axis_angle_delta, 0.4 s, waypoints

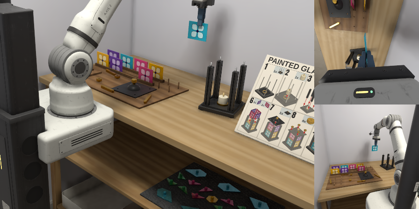R 671 -67 315, 0 1 -100, 99 17 0, 3. Base. Camera -669 -1005 626, 70 60 -39, 67 -74 6

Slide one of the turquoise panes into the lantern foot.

position: 1.3 -16.8 -2.2; rotation: -0.07 -0.06 1.00 3.2; gripper: 0.0
base: 0.0 0.0 0.0
